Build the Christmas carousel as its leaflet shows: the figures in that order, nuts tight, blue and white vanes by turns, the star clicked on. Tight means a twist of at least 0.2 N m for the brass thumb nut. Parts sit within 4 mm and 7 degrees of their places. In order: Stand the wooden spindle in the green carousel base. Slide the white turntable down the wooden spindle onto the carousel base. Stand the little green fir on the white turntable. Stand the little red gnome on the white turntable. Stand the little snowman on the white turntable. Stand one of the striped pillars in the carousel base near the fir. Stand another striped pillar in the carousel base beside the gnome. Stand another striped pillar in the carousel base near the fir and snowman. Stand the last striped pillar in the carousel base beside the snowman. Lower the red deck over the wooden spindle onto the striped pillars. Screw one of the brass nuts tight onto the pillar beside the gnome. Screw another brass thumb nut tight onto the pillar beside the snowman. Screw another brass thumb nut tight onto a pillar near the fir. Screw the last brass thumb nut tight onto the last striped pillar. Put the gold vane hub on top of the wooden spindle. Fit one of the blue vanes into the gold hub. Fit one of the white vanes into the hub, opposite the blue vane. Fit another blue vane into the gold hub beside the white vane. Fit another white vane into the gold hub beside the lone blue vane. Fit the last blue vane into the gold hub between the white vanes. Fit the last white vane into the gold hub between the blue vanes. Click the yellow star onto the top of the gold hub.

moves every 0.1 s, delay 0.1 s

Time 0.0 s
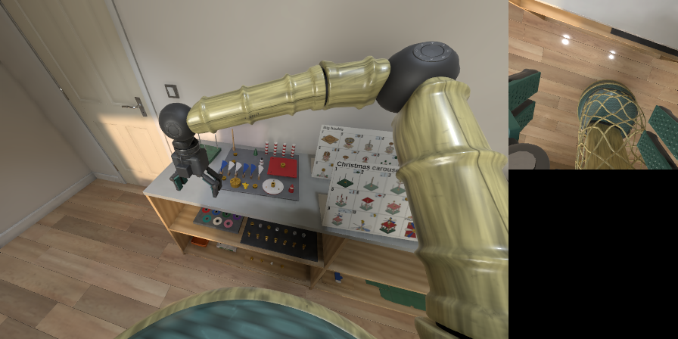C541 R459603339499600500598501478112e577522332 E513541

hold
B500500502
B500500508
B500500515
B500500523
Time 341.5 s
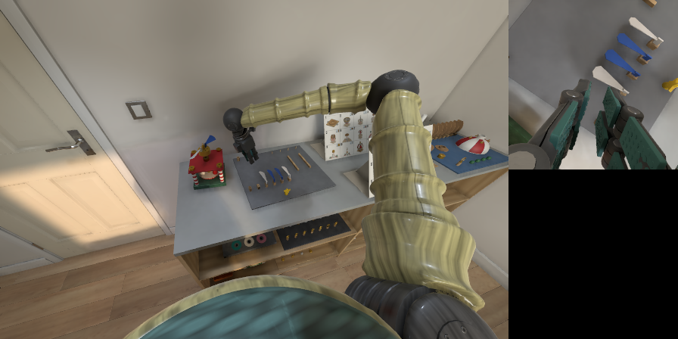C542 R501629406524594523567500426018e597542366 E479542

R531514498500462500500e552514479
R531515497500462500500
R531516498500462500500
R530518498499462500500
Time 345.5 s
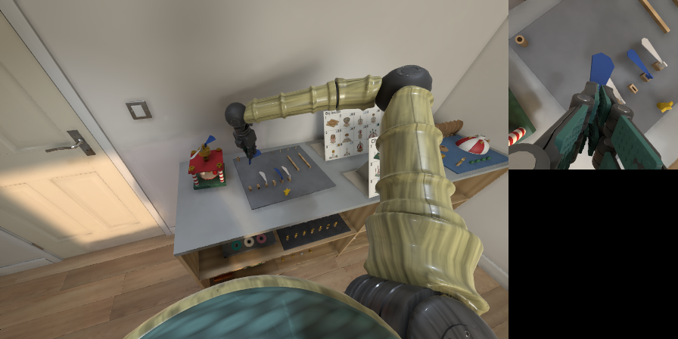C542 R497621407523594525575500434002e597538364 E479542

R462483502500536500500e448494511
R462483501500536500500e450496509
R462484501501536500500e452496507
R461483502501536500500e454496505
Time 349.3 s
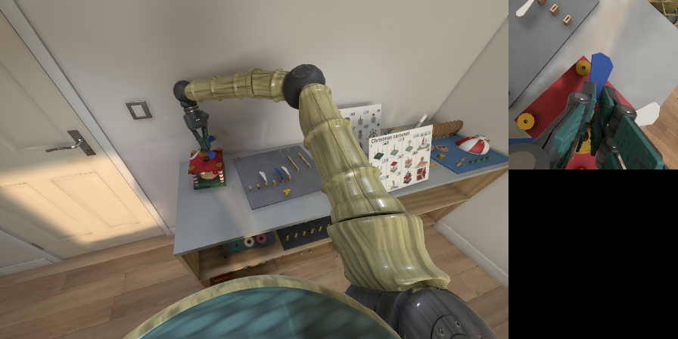C542 R446613410523594473424500435014e538540372 E479542

R501496500
R504484499500496500500
R509473498500489500500
R520476497500478500508
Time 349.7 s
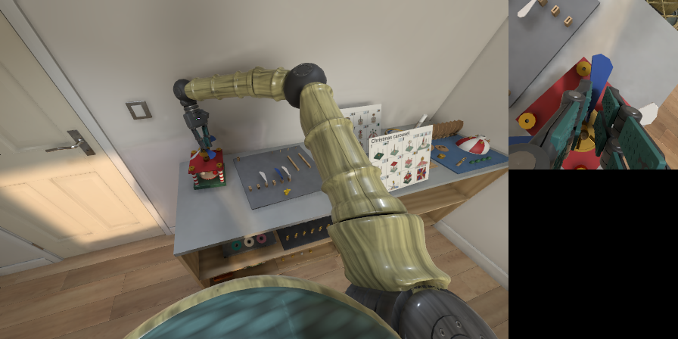C542 R446610410523594474426499433010e539538371 E479542

R530487496500469500500
R534499496499465500500
R534506497499464500500
R533510496500463500500
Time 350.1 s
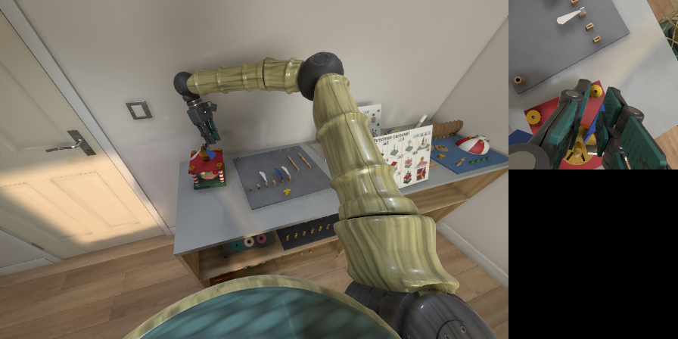C542 R458604409531594486460499408018e549533370 E479542

R533512496500463500500
R534513496499464500500e540505499
R533514496499464500500
R533514496499464500500
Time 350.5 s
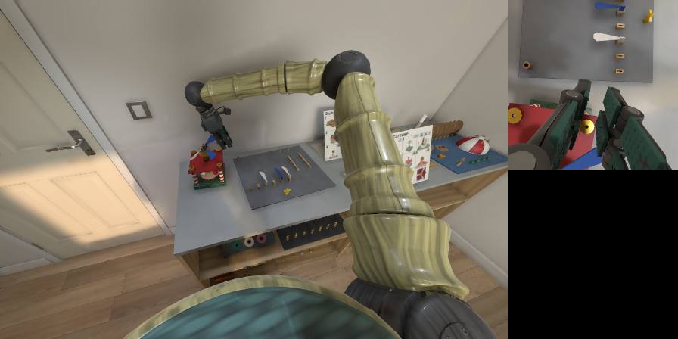C542 R475610407533594507522499403018e571533369 E479542

R533513495500464500500
R533513495500464500500
R532514495499464500500
R532514496499464500500e554514487
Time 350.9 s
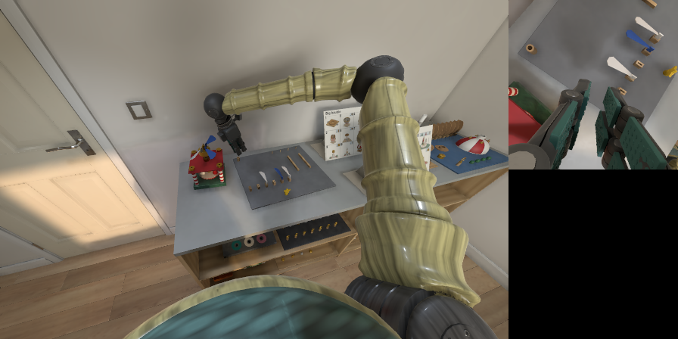C542 R487615406526594522565500424018e586535367 E479542

R532515495499464500500e555518485
R533517495499464500500e555520482
R532519495499464500500
R531525495499465500500
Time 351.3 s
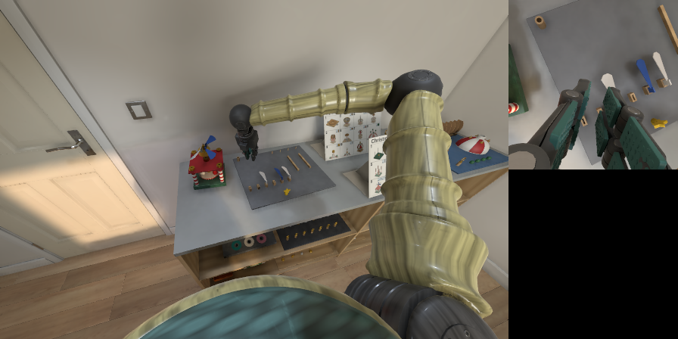C542 R501622404511594532595500470018e610542360 E479542

R529530495500467501500
R524534495500473501500
R519535496500479500500
R511533498500487500500e515520493
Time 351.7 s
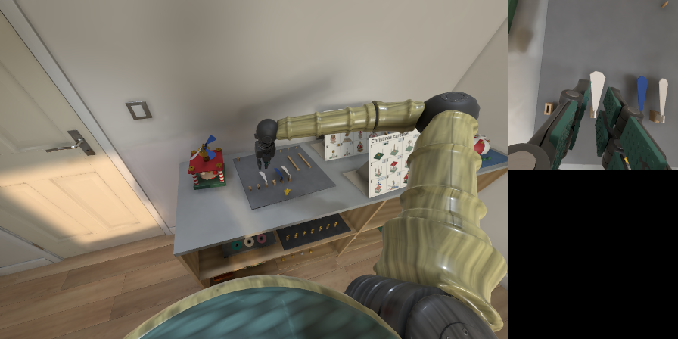C542 R514635402493594534598500518018e629552351 E479542

R505529499500493500500
R503522499
R501514499
R499506499500500500500
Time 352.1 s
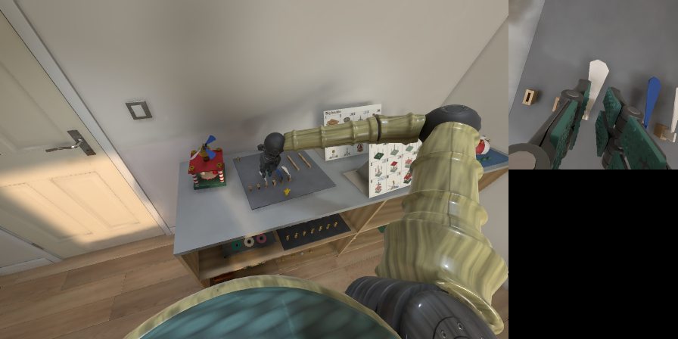C542 R518648401489594533595500532018e633558349 E479542

R499501500
hold
hold
R499507499
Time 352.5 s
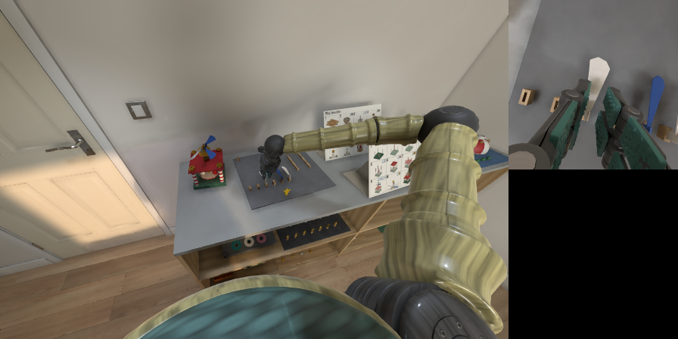C542 R518649401489594532595500532018e633559349 E479542

R499513499
R499513500
R500509500
R500504499
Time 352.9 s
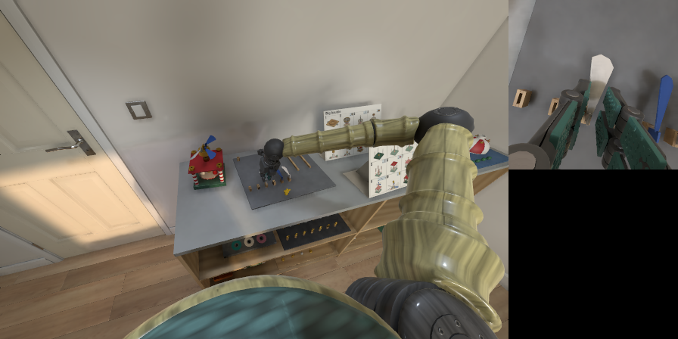C542 R517655401489594532595500532018e632560351 E479542

hold
hold
R500499500500500500482
hold
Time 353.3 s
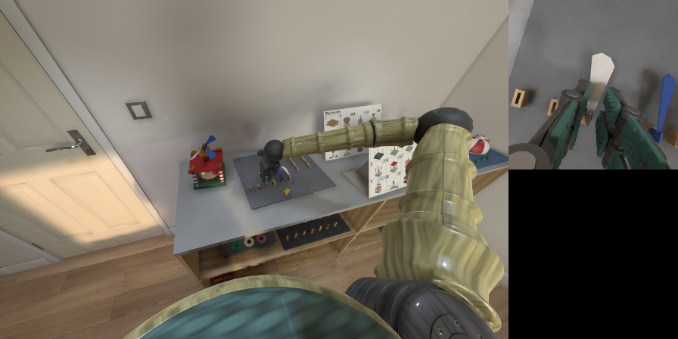C542 R517655401489594532595500532018e632560351 E479542

hold
R499500499
hold
hold
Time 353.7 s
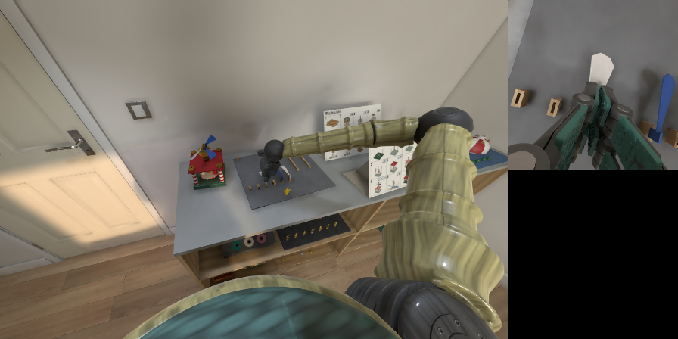C542 R517655401489594533595500532002e632560351 E479542

hold
R500499500
R500496500
R499485500
R497473500e504493496
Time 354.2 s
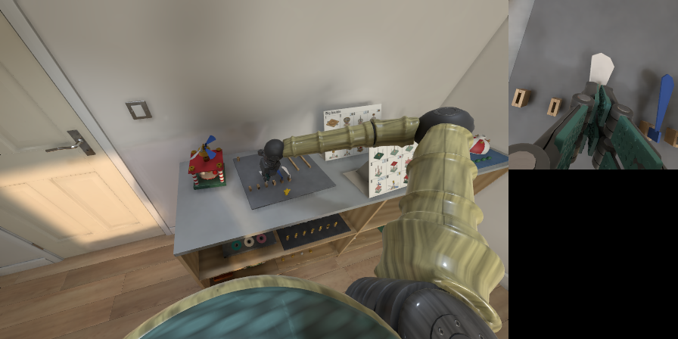C542 R518654401489594532595500532002e632560350 E479542

R487465503500498500500e496489501
R475462507500496500500e485483508
R465463510500496499500e474481515
R460466510500495500500e470480516
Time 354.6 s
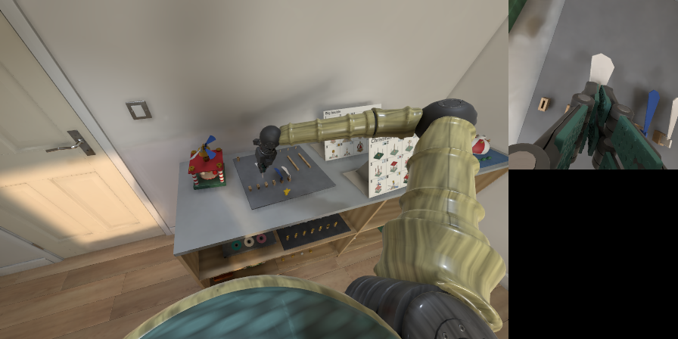C542 R510638403488594532594500535002e630555351 E479542

R458468511500494500500e468480516
R458469512500494500500e466482516
R457471512500495500500e466484515
R457471512500495500500
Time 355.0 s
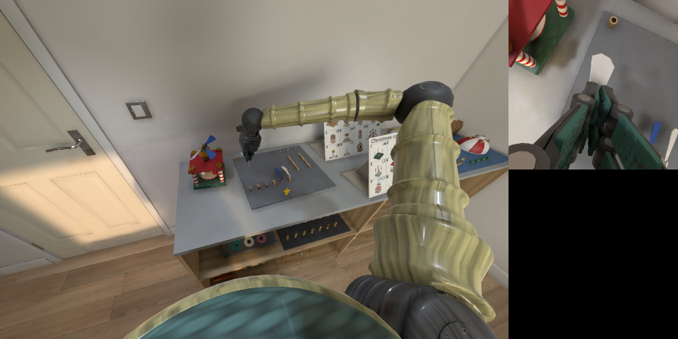C542 R492624408486594530590500543002e616547358 E479542

R456471511500494500500
R456471511501494501500
R457472512501494501500
R457471512500494501500
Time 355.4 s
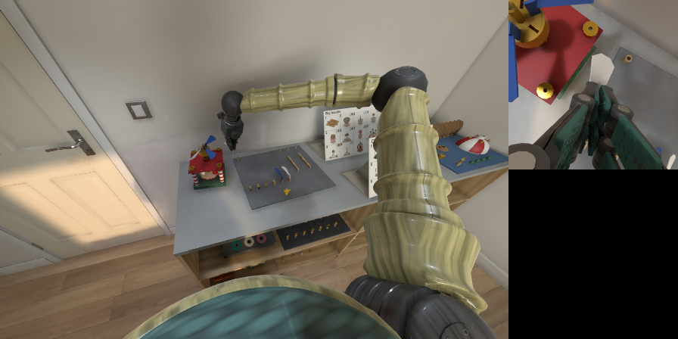C542 R473612413483594529586500551002e599539364 E479542

R456472512500494500500
R455473512501494500500
R455475512501494500500
R455479511501494501500e460498507
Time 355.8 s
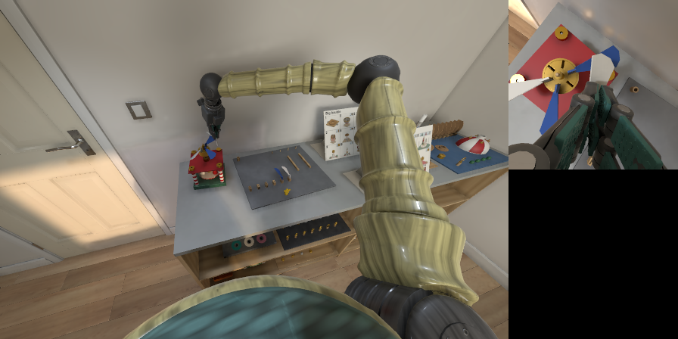C542 R451598419480594527580500559002e577533368 E479542

R457490511501494501500e462503507
R463502510500495501500e465507507
R477516506500497500500e478511506
R491525503
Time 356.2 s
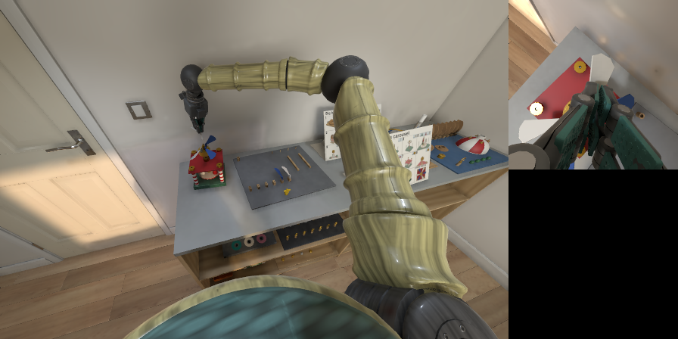C542 R436599423479594525576500565002e563536371 E479542

R499523501
R501515499
R500507499
hold
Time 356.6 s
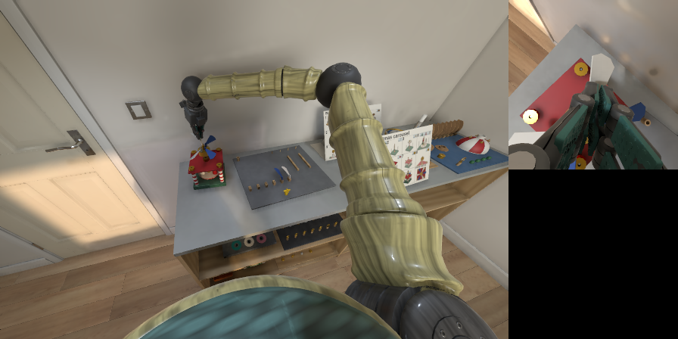C542 R435606424478594526576500565002e562539372 E479542

hold
hold
R500500499
R500500499501500501500
R500501497502499503500
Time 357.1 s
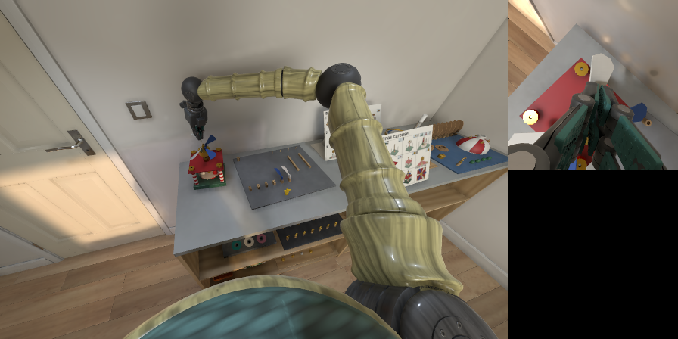C542 R435606423478594526576500565002e562539372 E479542

R501502495502498505500
R501504496502499504500
R501504499
R499505500
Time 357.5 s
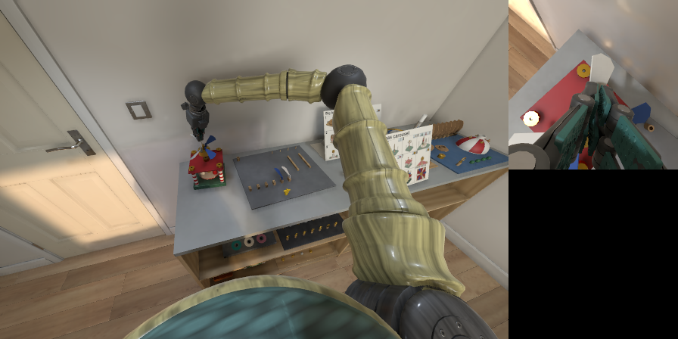C542 R436607422473592528575502566002e566540372 E479542

R499504499
R500502499
hold
hold
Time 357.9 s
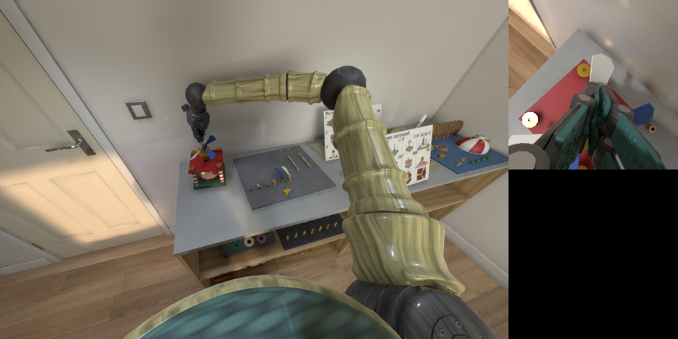C542 R436608422473592528575502566002e566541373 E479542

hold
R499505500499500499500
R499509500499500498500
R498510500
R499507500
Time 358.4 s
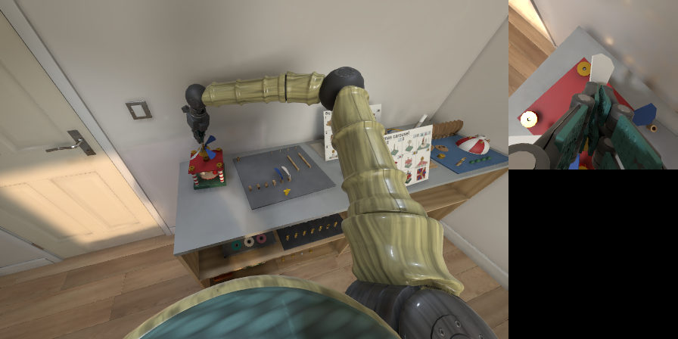C542 R436611422474593527575501566002e564542373 E479542

R500503500
hold
hold
hold
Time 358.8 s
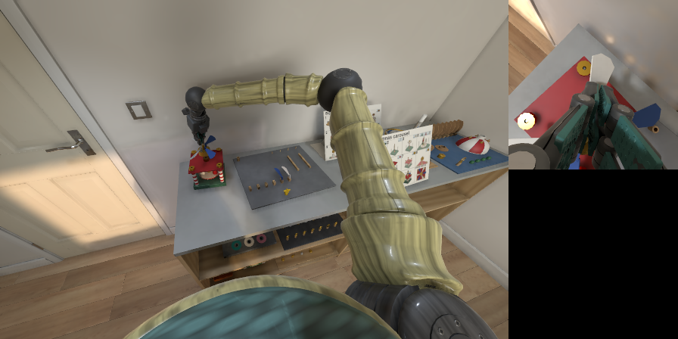C542 R435612422474593527575501566002e564542373 E479542

hold
R500500500500500500510
R500500500500500500503
hold
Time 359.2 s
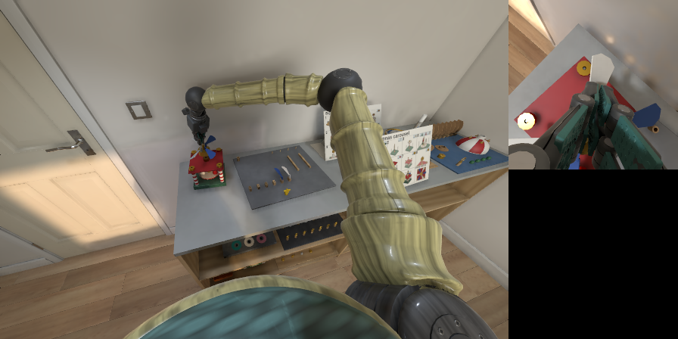C542 R435613422474593527575501566009e564542373 E479542

R500499500
R503491499
R509478498500501500500
R522476496499503500510
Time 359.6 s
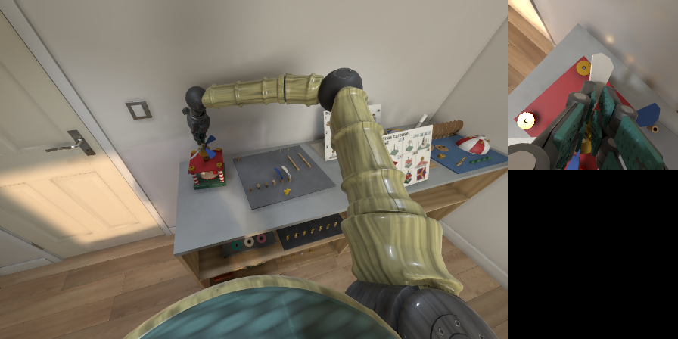C542 R436611422474593527575501566008e565542373 E479542

R538487494499504499500
R549500494500505499500
R551510493500506500500
R550517493499506499500
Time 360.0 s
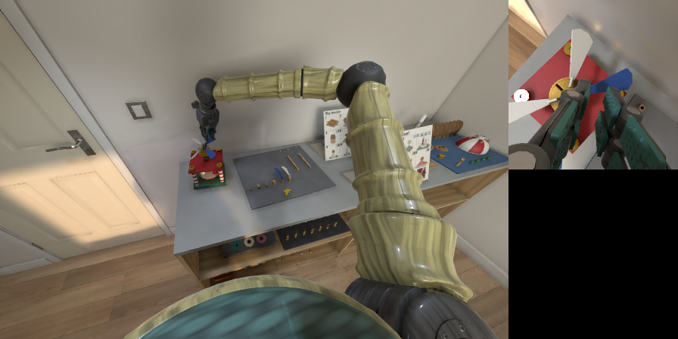C542 R451605420476593529579501562018e579538370 E479542

R549519493499505499500
R548521493499505499500e542513490
R549521493499506499500
R549521493499506499500
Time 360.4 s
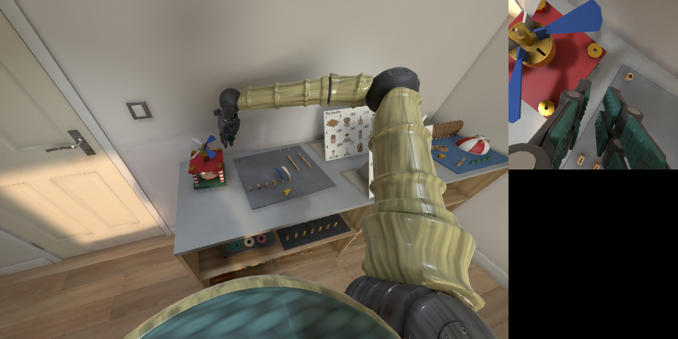C542 R473613417479593530584501555018e598541365 E479542

R548520493499505499500
R547520493500505499500
R548521493500506499500
R548520493499506499500e540517480
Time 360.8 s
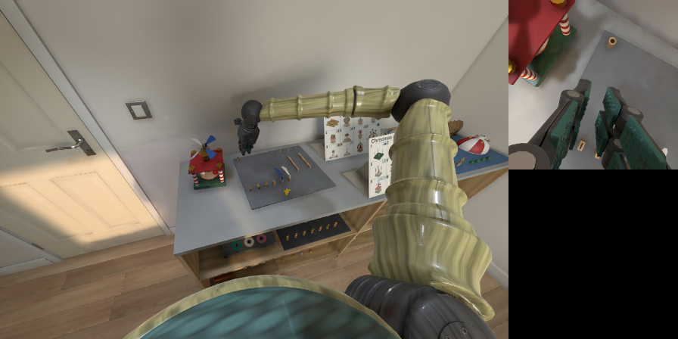C542 R494623415482593531588501548018e616546358 E479542

R548520492499505499500
R547521492499505499500
R547521493500505499500
R545523493500505499500
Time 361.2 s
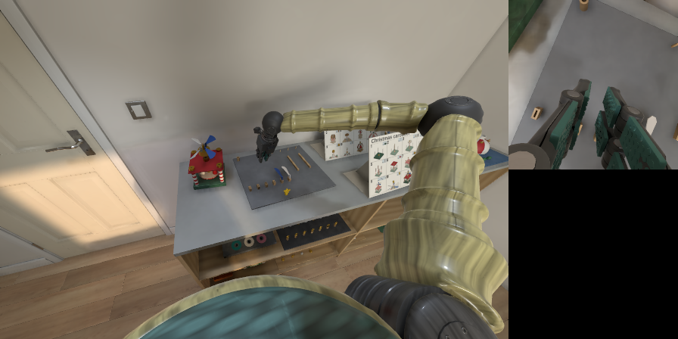C542 R518633411486594532592501539018e637555346 E479542

R542524493499505499500
R536524495499504499500
R527523496500503499500
R517519497500502500500
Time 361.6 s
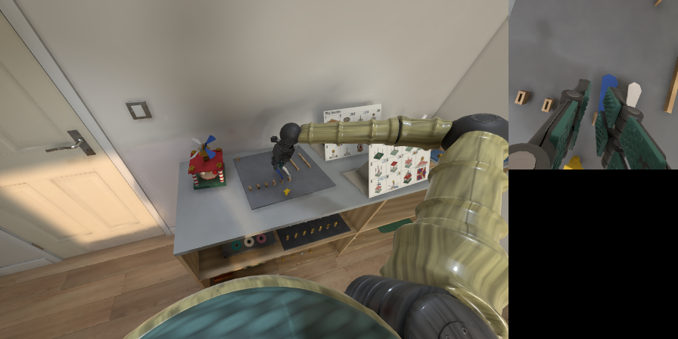C542 R534642409488594532594500534018e645560339 E479542

R508515498500502500500e504509497
R503510499e501507500
hold
hold
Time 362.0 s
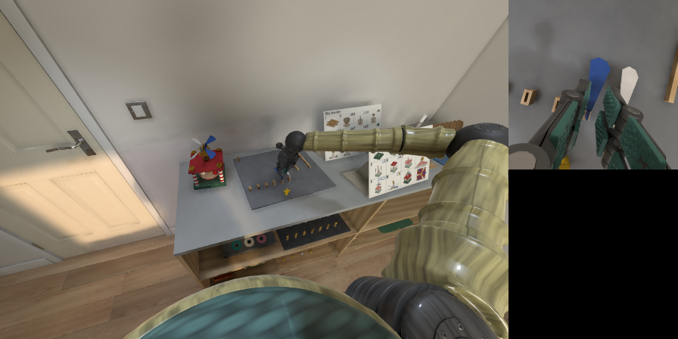C542 R539650408489594532595500531018e648565336 E479542

hold
hold
R499506500500499500500
R499513500
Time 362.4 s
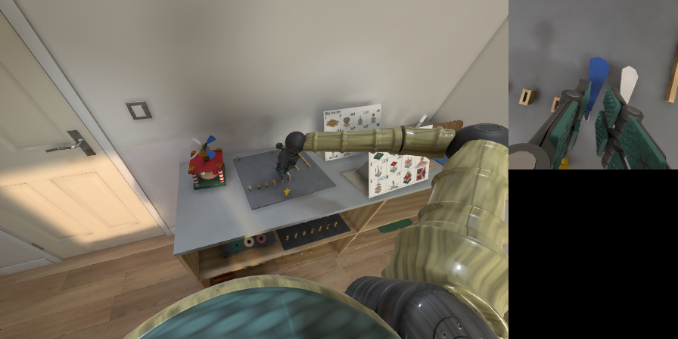C542 R539650408489594533595500531018e649565336 E479542

R500513499
R500509499
hold
R499501499500500499482
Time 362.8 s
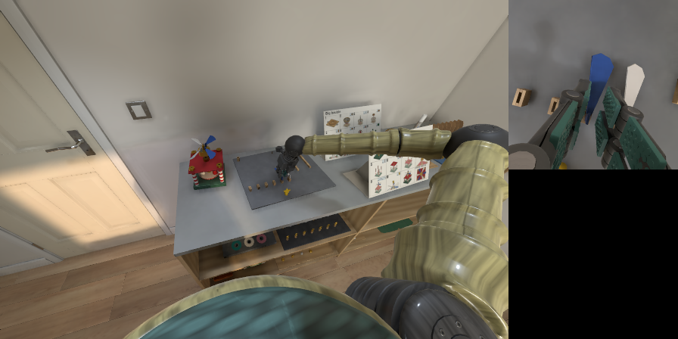C542 R539655408489594532595500532018e648566337 E479542

hold
hold
R500499500
hold
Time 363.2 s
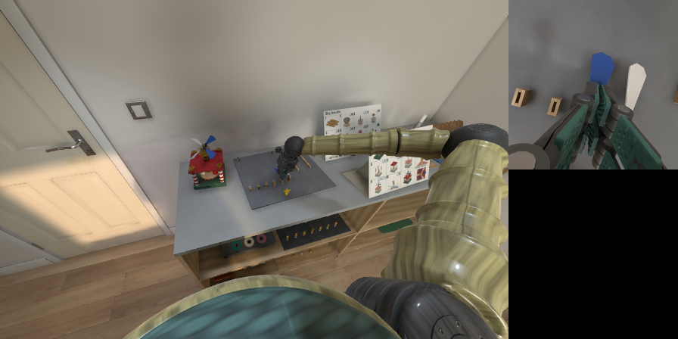C542 R539655408490594532595500532002e647566338 E479542

hold
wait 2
R500496500
R499484500
R498471500500502500500
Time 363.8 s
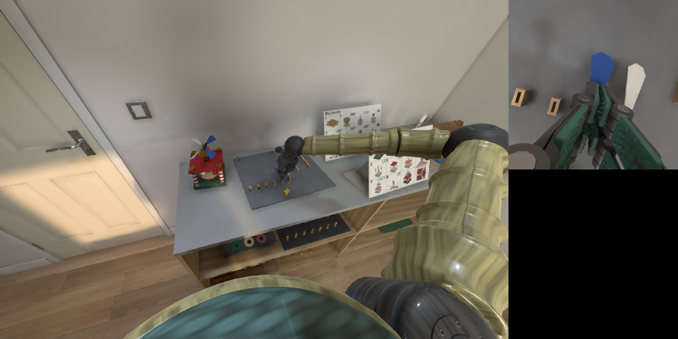C542 R539654408489594532595500532002e648565337 E479542

R492461500500510500500
R484456501500519500500
R476460502500529499500e472478523
R472469503500536499500e462477530
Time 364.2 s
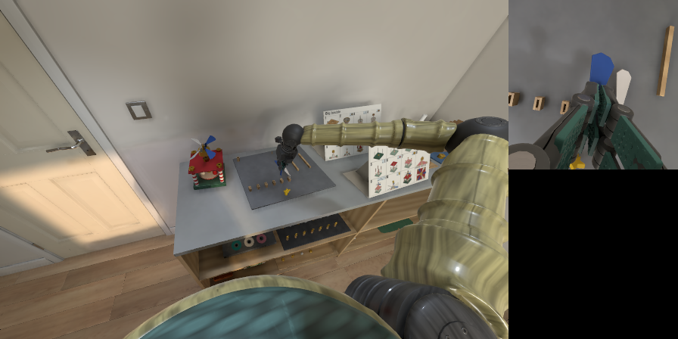C542 R536639409493594534598501518002e645560339 E479542

R470477503501539499500e455477533
R470481502501539499500
R471485502500538499500
R471486502500538500500
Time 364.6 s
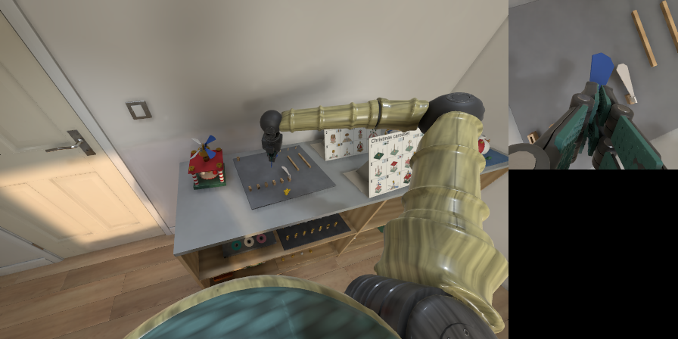C542 R524628409513594532593500462002e627550352 E479542

R470487501501539500500
R471486501501539499500e453489521
R471486501500538499500
R470487501500538500500
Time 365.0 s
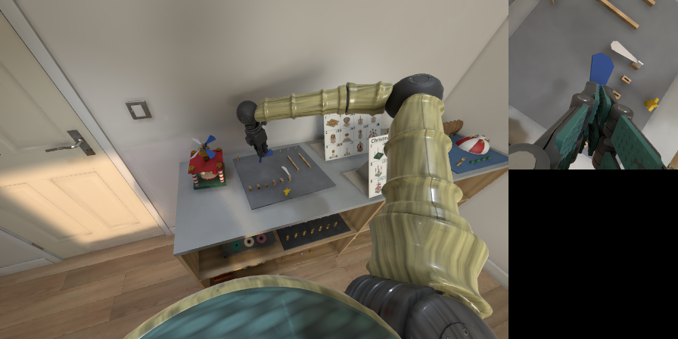C542 R510621410530594517550500413002e602542364 E479542

R471487502501538500500
R471486501501538500500
R470486501501538500500
R470487501501538500500e469499508
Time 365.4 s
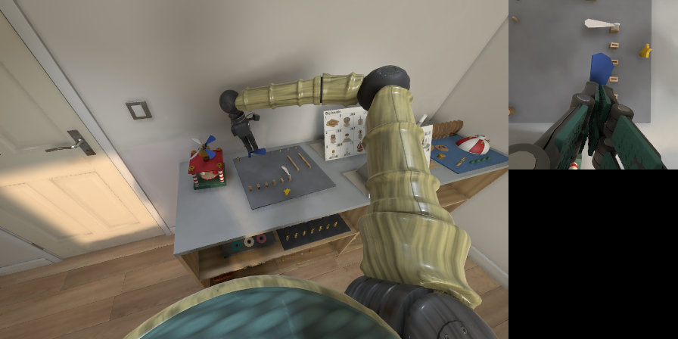C542 R499616411534594500501500400002e589539368 E479542

R470487501501538500500
R471488501500538500500
R470487501500538500500
R470487502501538500500
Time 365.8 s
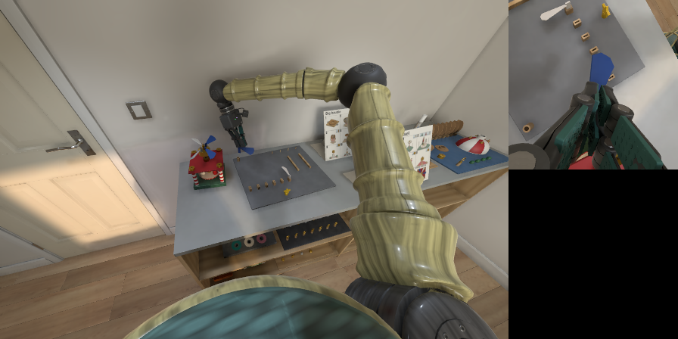C542 R484610411528594479440500420002e573538371 E479542

R470487502501538500500
R470487501501538501500
R470487501501538501500
R471487502501538500500
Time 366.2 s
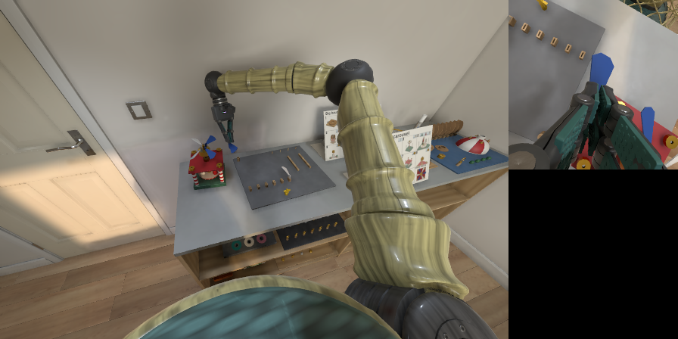C542 R472605412514594468408500460002e568536371 E479542

R470487502501538500500e494496499
R470487502501538501500e497494498
R471487502501538501500
R471487502501539501500
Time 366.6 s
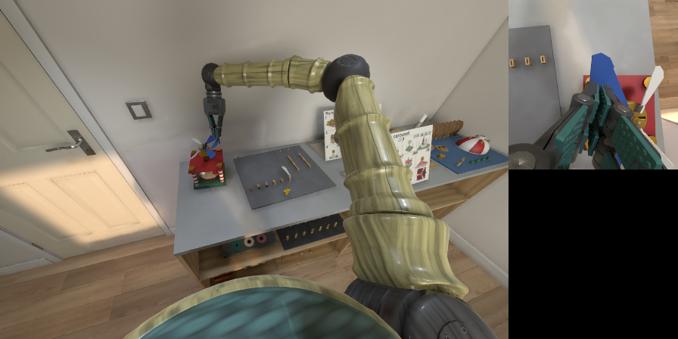C542 R459599413495594466401500517002e564533370 E479542

R470487502501539500500
R470489503501538500500
R470491503501538501500
R471495503501538501500
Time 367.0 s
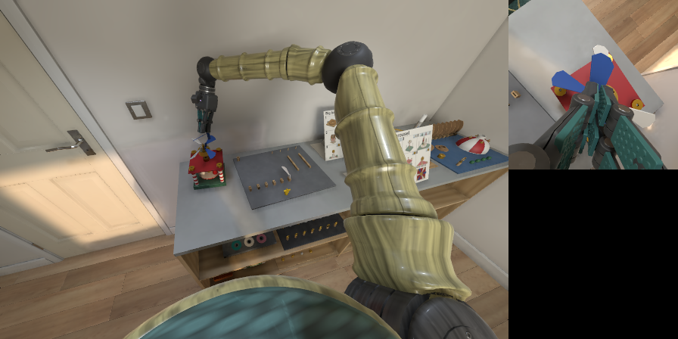C542 R446593414477594475427501569002e561526368 E479542

R472504503501537500500
R475515502501533500500
R484524501501521500500
R494529501501509500500
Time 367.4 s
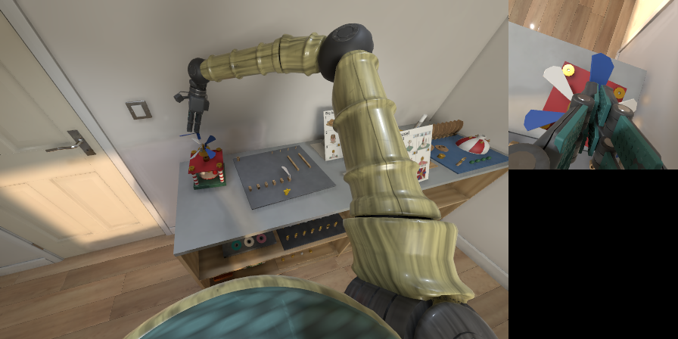C542 R434595416467594490473501596002e556519364 E479542

R500525501
R501517500
R500508498
hold
